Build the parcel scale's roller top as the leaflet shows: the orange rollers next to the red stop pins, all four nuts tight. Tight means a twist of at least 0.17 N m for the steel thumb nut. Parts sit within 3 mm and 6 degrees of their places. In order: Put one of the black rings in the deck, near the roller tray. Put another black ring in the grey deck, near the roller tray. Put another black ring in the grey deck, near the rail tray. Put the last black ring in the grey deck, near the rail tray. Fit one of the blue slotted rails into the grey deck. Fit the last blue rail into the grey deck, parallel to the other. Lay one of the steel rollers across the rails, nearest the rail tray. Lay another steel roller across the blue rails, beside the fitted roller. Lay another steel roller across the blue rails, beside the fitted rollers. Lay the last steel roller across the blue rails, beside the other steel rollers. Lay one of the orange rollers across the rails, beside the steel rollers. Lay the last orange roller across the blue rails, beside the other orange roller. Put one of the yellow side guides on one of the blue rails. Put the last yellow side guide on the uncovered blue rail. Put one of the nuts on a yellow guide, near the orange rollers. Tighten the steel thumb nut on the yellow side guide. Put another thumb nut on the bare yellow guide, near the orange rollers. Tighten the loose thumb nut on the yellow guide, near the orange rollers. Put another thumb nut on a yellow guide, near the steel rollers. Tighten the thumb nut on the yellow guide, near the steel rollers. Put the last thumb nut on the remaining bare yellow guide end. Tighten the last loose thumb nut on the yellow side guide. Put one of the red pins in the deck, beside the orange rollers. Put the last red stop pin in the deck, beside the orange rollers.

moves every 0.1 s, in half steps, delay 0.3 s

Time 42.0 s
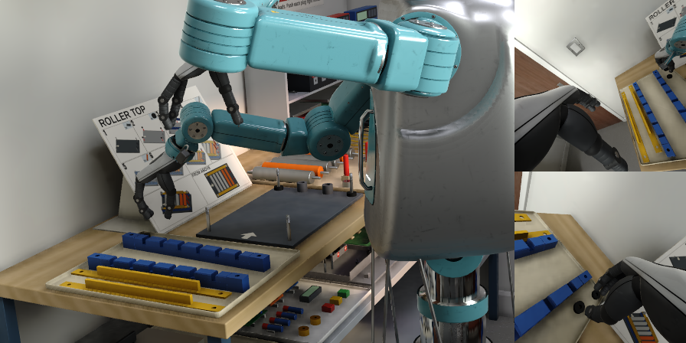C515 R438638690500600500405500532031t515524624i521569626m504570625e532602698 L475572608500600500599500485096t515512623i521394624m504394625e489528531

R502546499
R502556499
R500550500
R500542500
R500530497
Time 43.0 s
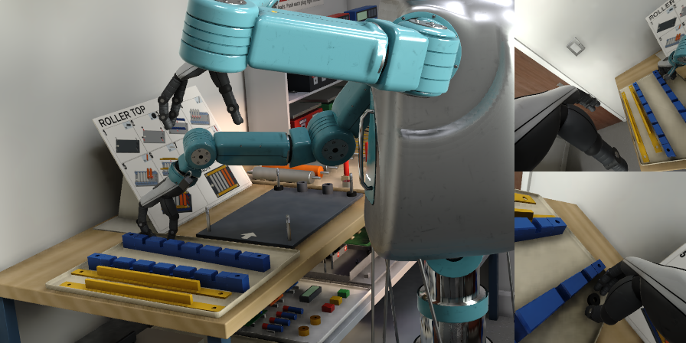C515 R438651690500600500405500531031t515524624i521569626m504570625e534604695 L475572608500600500599500485096t515512623i521394624m504394625e489528531

Rt500505500i500495500m500496500
Ri500497500
Rt500506500i500496500m500496500
Rt500506499i500495500m500496500
Rt500507499m500496500
Rt500507499i500495500m500496500
Ri500499500m500496500
Rt500502500m500496501
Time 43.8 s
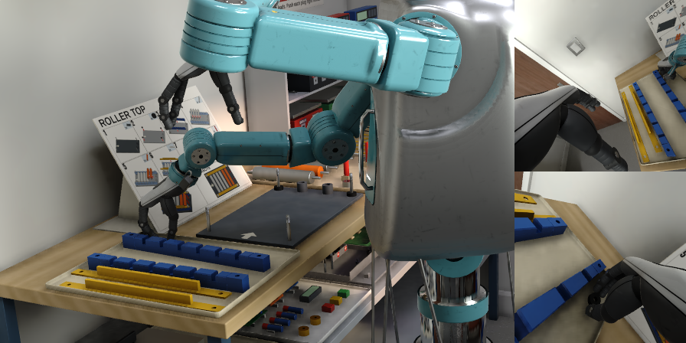C515 R439651690500600500405500531024t515526625i521564625m504565625e533604695 L475572608500600500599500485096t515512623i521394624m504394625e489528531

Rt500503499i500498499m499500500
Rt501506499i500497499m500500499
R501496502
R501480502
R498456501t500505499m500499500
R500436500
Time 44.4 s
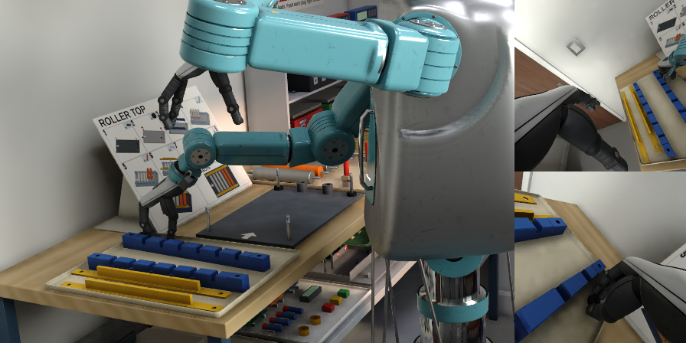C515 R438651690500600500405500531020t515526625i521561625m504561625e533604695 L475572608500600500599500485096t515512623i521394624m504394625e489528531

R510424503
R527416509
R550426520
R575450526
R585476529
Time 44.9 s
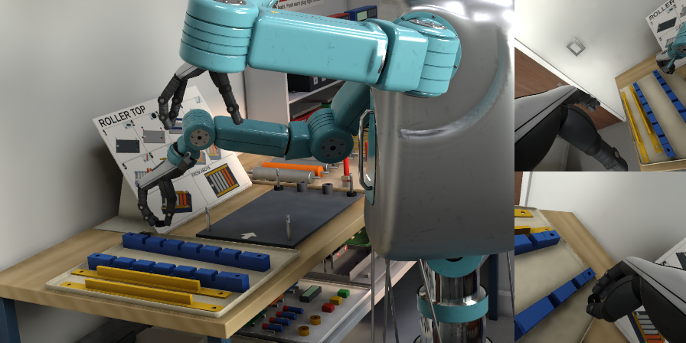C515 R440637690500600500405500532018t515528625i522561625m504562626e534603699 L475572608500600500599500485096t515512623i521394624m504394625e489528531

R579494528
R564504522e555512533
R548510516
R531510511
hold
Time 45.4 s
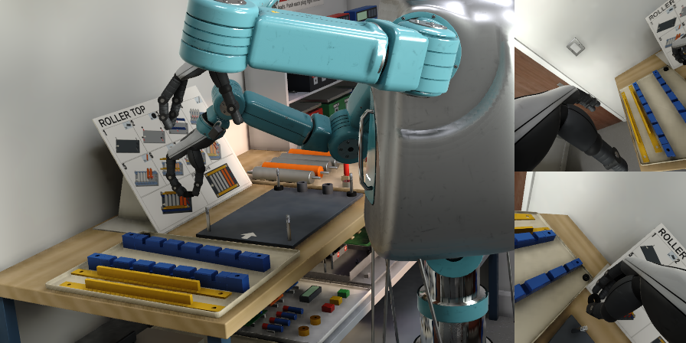C515 R457627696499600500405499531018t515528625i522561625m504562626e545607706 L475572608500600500599500485096t515512623i521394624m504394625e489528531

hold
hold
R500512500
R500524500
R499528498
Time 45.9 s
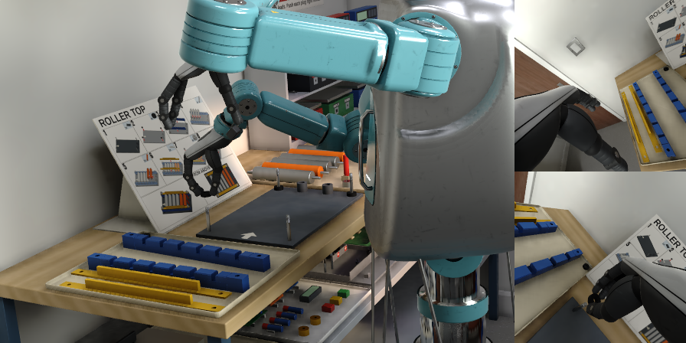C515 R464629699500600500405500532018t515528625i522561625m504562626e552608710 L475572608500600500599500485096t515512623i521394624m504394625e489528531

R499524498
R500518500
R501512502
R498510501
R498512501
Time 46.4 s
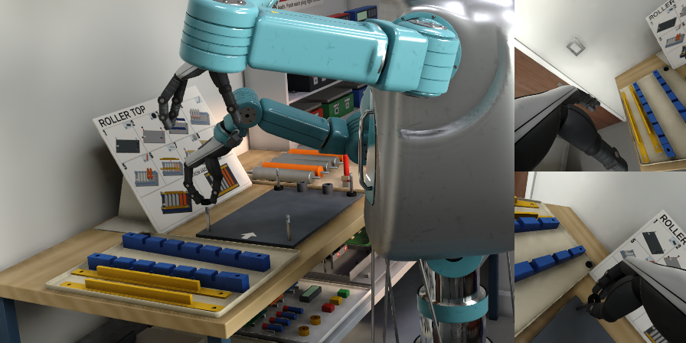C515 R464634699500600500405500531018t515528625i522561625m504562626e553609709 L475572608500600500599500485096t515512623i521394624m504394625e489528531

hold
R502504499
Rm500498499
hold
hold
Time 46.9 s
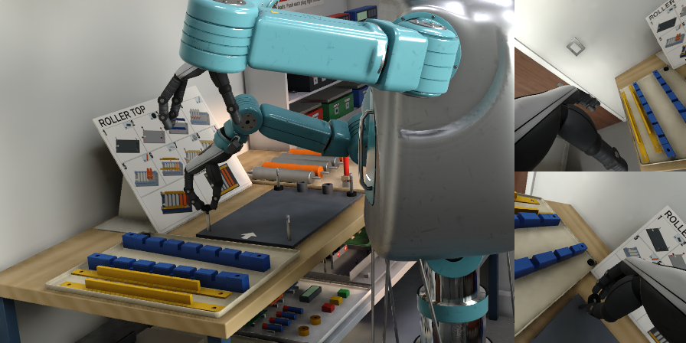C515 R463637699500600500405500531018t515528625i522561625m504562626e554610709 L475572608500600500599500485096t515512623i521394624m504394625e489528531

R500516500
R500532500
R500542500
R498542501
R500540500
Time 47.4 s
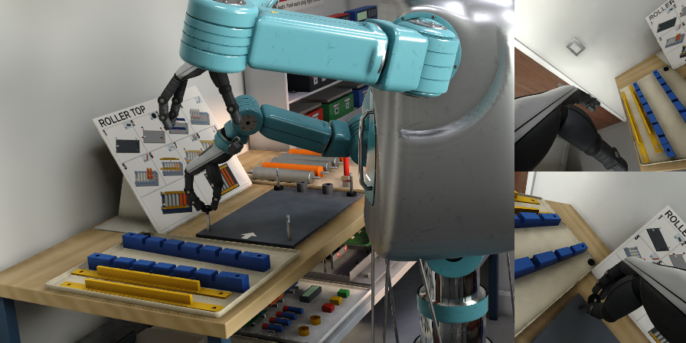C515 R464638699500600500405500531018t515528625i522561625m504561625e555610709 L475572608500600500599500485096t515512623i521394624m504394625e489528531

R500534500
R500520500
hold
hold
hold
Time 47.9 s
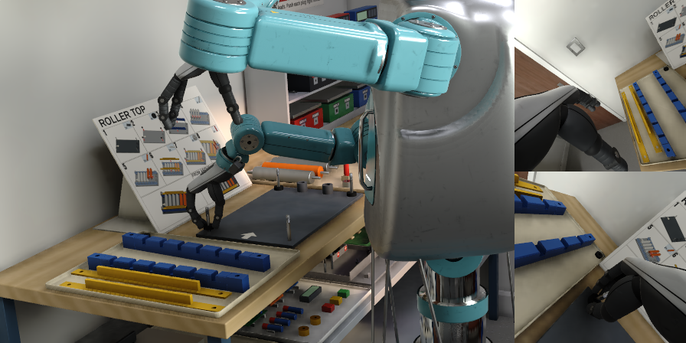C515 R464648699500600500405500531018t515528625i522561625m504561625e557612707 L475572608500600500599500485096t515512623i521394624m504394625e489528531

R500500500t500502500i500499500m500499500
Rt500501500i500500501m500499500
Rt500499500i500501500m500501500
Rt500498500i500502500m500502500
Rt500498500m500503500
